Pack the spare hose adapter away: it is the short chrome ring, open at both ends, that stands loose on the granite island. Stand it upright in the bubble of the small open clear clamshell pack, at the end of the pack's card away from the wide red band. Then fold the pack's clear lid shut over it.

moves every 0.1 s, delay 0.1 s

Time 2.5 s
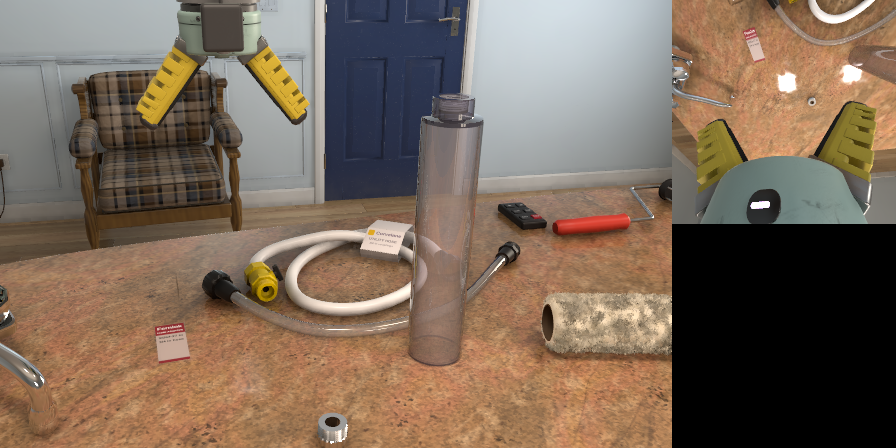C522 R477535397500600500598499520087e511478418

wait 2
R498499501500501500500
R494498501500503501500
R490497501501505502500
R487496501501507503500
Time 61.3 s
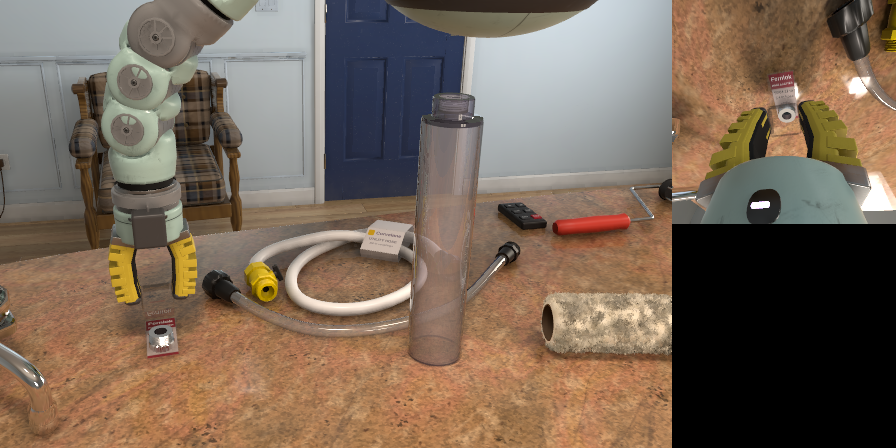C522 R453585412502600496596500527033e478500411

R497497507484500496500
R499499506488499496500
R499499505491499497500
hold
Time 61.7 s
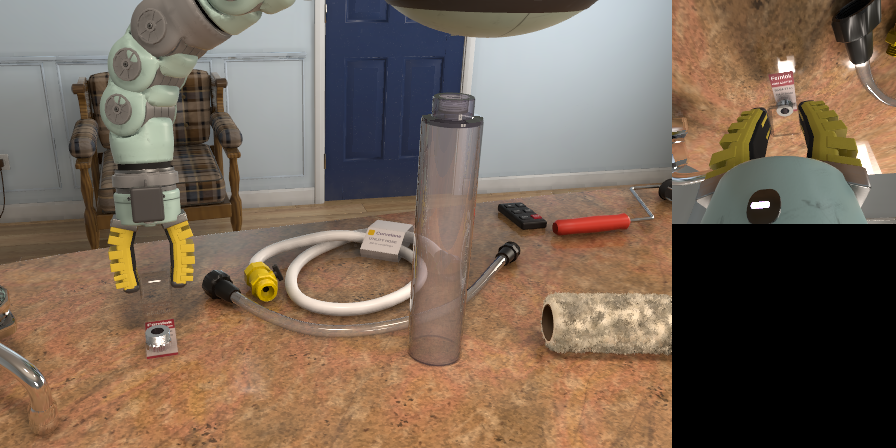C522 R452584415507597476596500528033e479505422

hold
hold
hold
R500500500500501500521
hold
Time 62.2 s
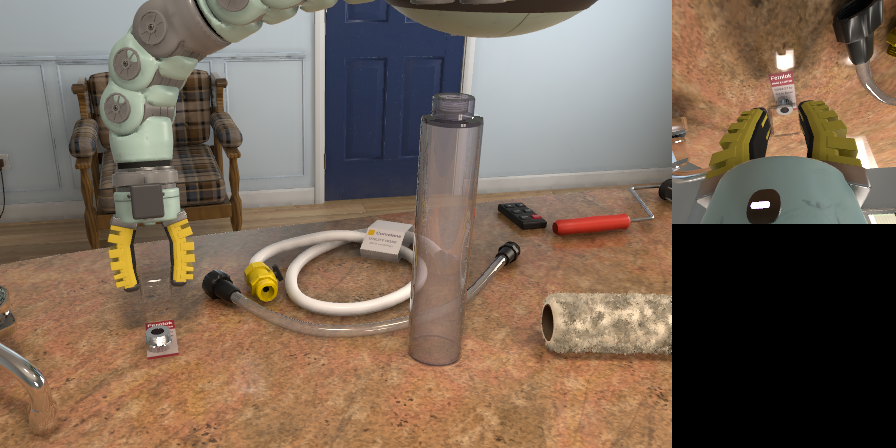C522 R452584415508596473596500528033e479507423

hold
hold
hold
hold
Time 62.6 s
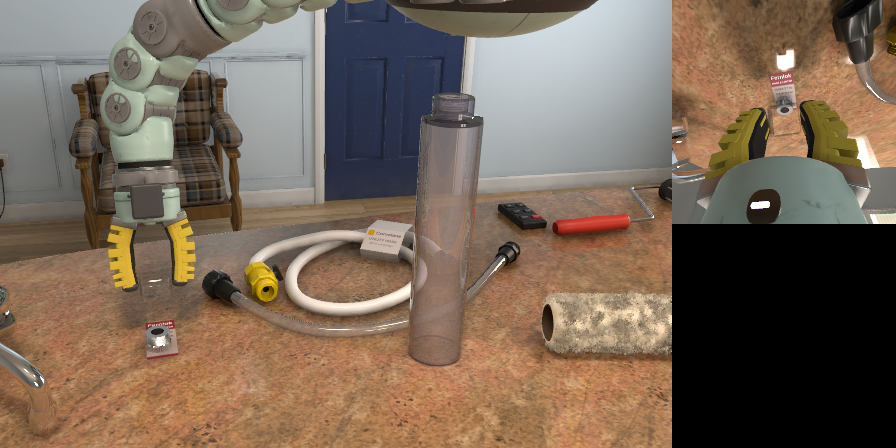C522 R452584415508596473596500527039e479507423

hold
hold
hold
R501500498505500502500
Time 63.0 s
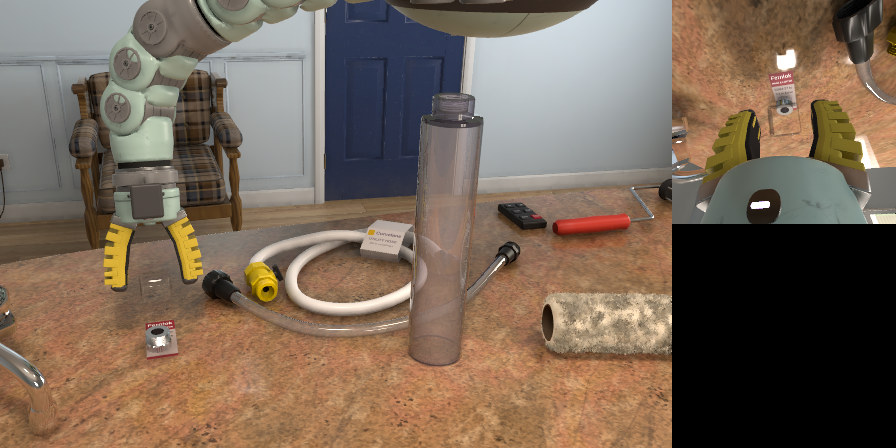C522 R452584415508596473596500527054e479507423

R502501494510500503500
R503501489513499504500
R504504489516499504500
R503504489517499505500
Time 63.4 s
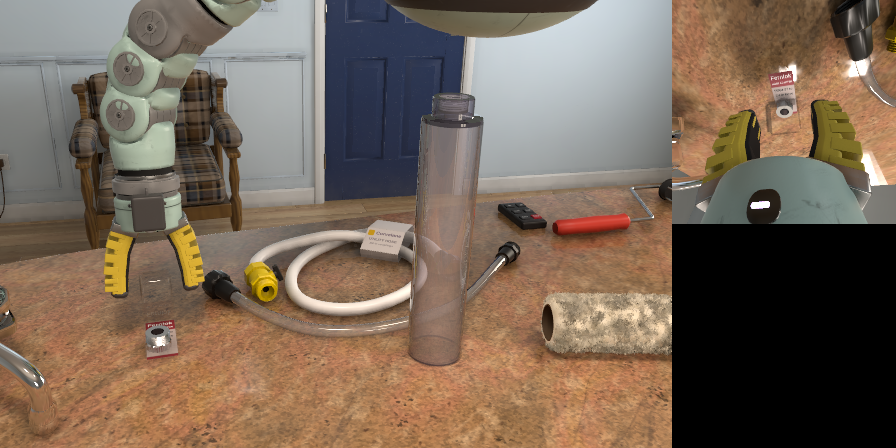C522 R453585413504599487596500528054e478502418

R503506488517499505500
R503507489515500505500
R503509490514500505500
R502510493514500504500e514518464
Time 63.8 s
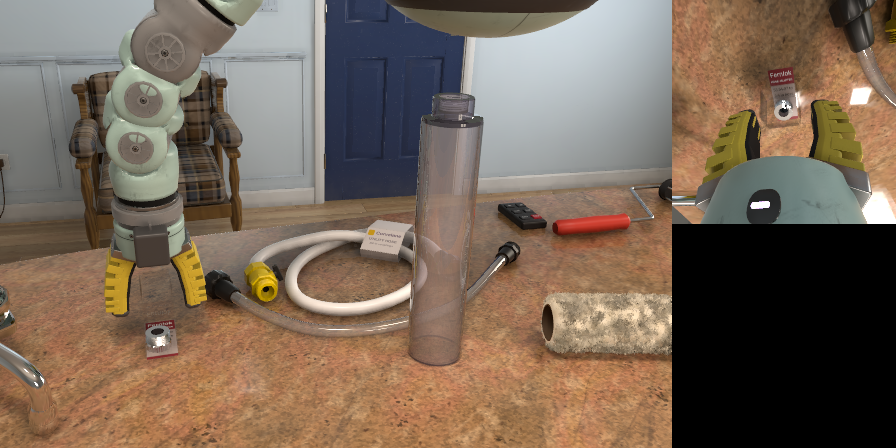C522 R454587408497599510596500529054e479501405

R501511494514500504500e517523465
R501512497515500504500
R499512498513500505500
R500512499510500504500
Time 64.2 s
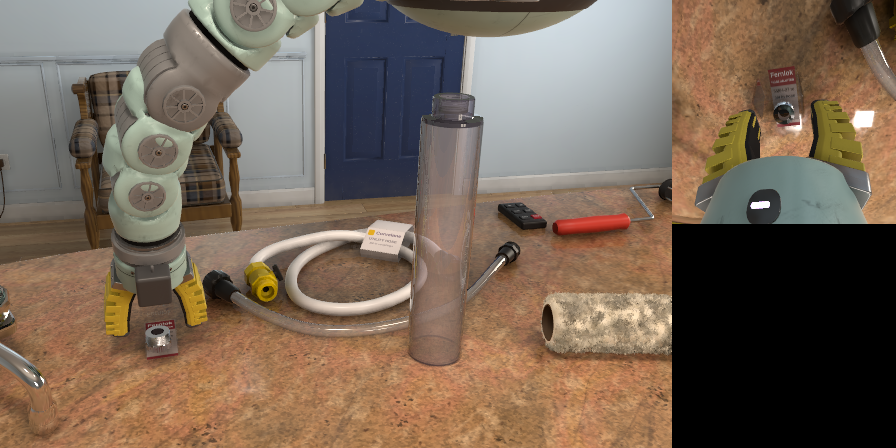C522 R454592406491595529596500529054e485509392

R499510501507500502500
R500508501
R499504501501500501500
hold
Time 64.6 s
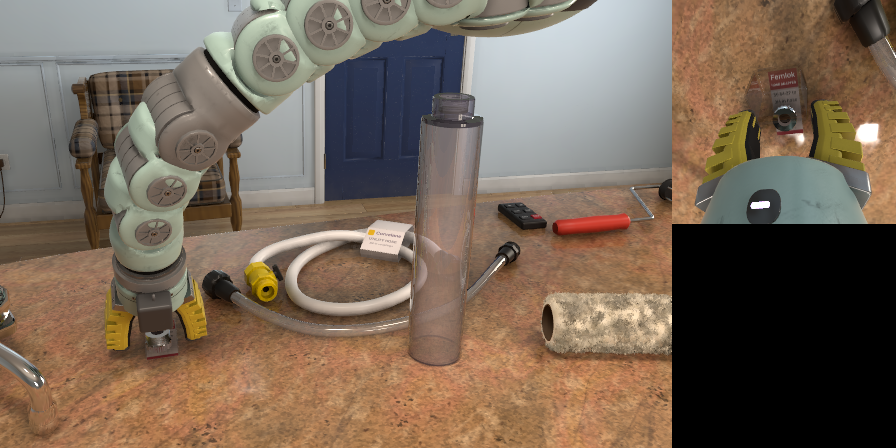C522 R454596406489592537596500529054e488517387

R500501500
hold
hold
hold
R500500500500500500460
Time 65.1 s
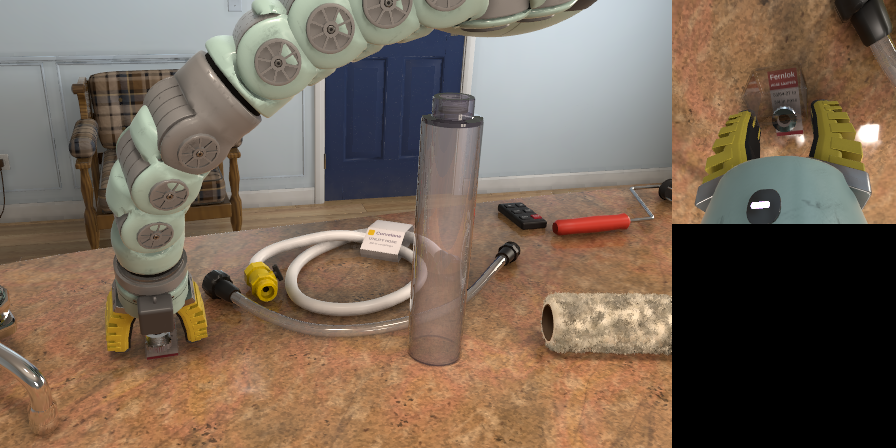C522 R454596406488592537596500529054e489517387

R500500500500500500460
R500500500500500500460
hold
R500500500500500500461
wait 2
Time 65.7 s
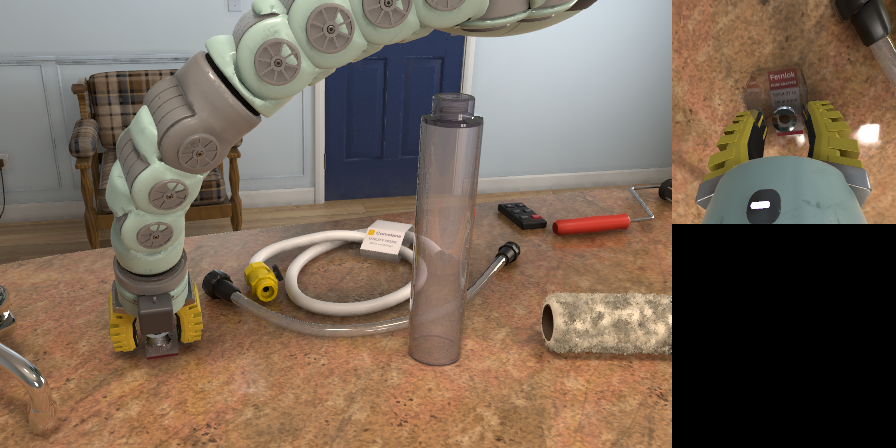C522 R454596406488592537596500529037e489517387

hold
hold
hold
hold
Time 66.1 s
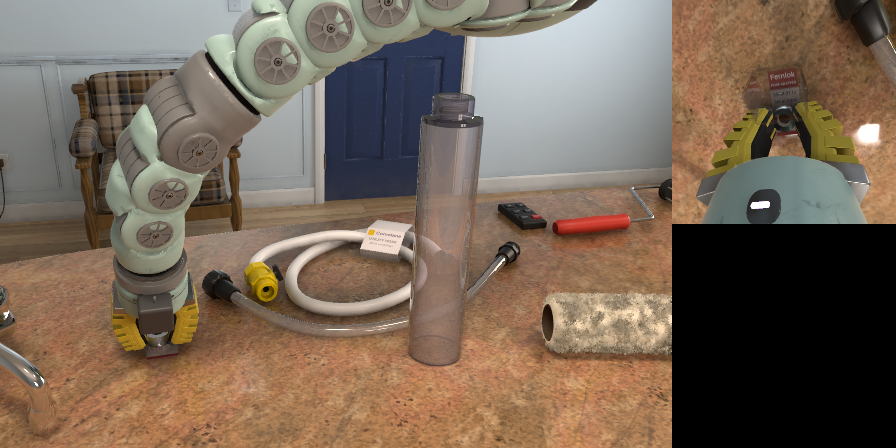C522 R454596406488592537596500529020e488517387

R500499500
R501498499500500500495
R503498497
R505499494
hold
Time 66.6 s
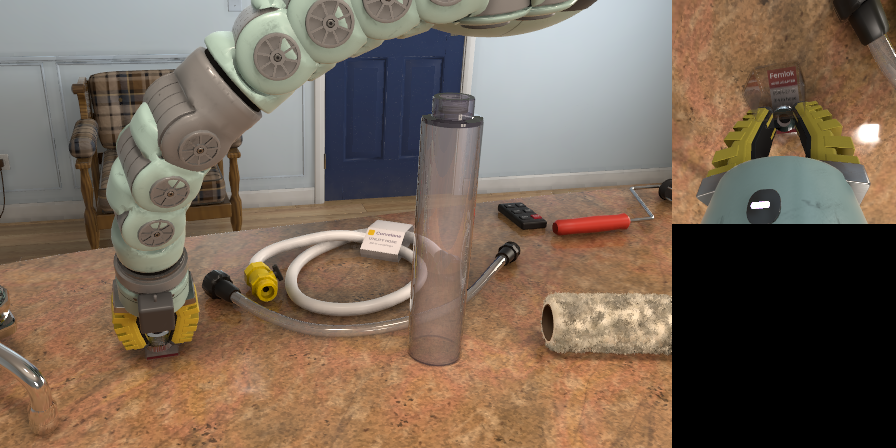C522 R454595406488592537596500529020e489516386

R501500498
hold
hold
hold
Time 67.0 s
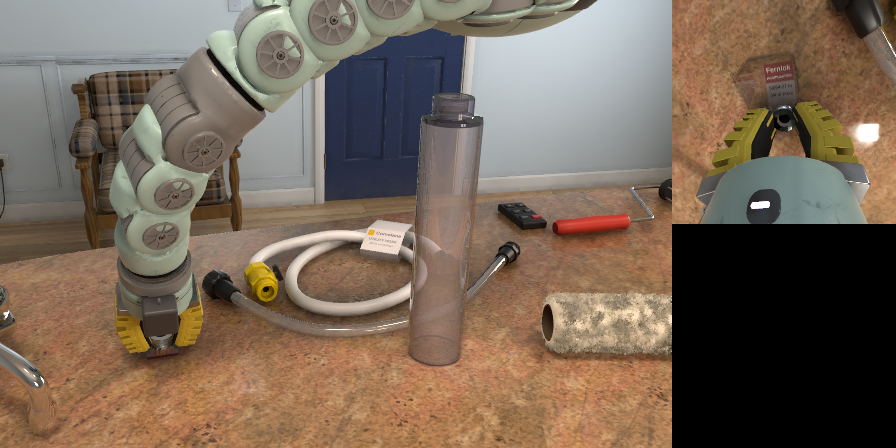C522 R455595405488592537596500529020e489516385

hold
hold
R500501501
R500502501
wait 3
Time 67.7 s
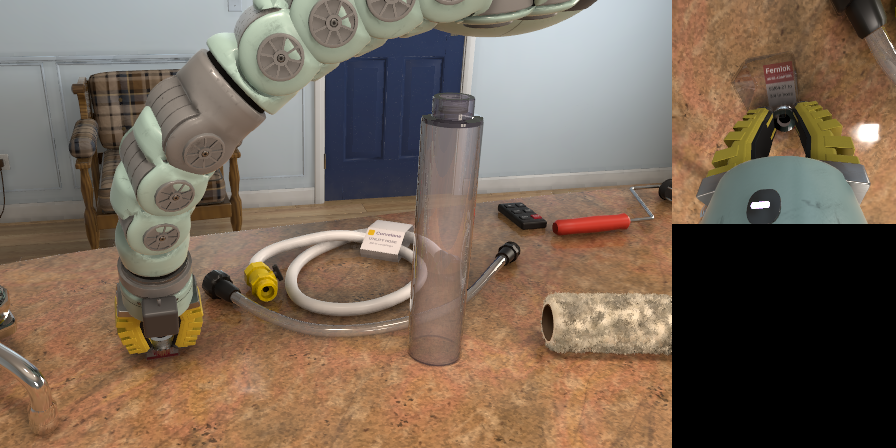C522 R455596405488592537596500529020e489516386

hold
hold
R500500500500500500540
hold
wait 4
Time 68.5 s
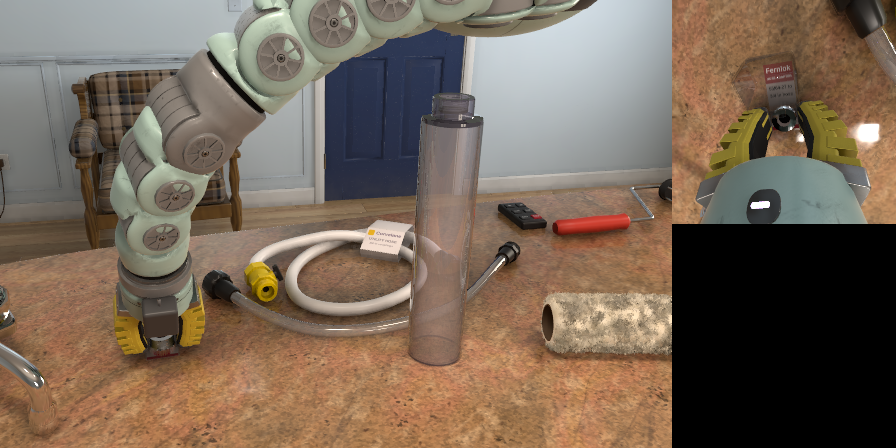C522 R455596405488592537596500529034e489516386

hold
hold
hold
hold
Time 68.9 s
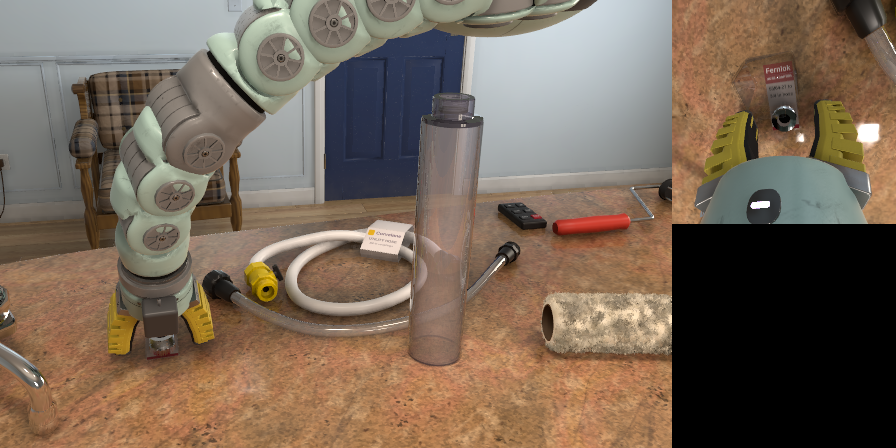C522 R455596405488592537596500529058e489516386

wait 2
R500500500500500500460
R500500500500500500460
R500500500500500500460
R500500500500500500460
R500500500500500500462
